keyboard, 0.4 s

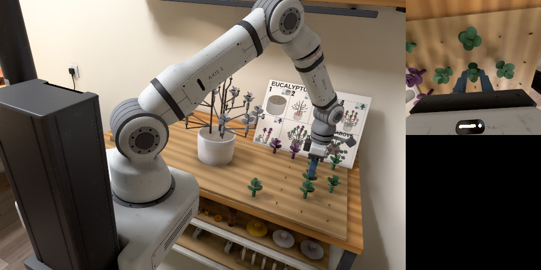R 412 540 772, 1 100 -1, -44 -1 -90, 29. Base. Camera 1466, 3 48 88, 100 -5 0

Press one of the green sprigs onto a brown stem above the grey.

> x29
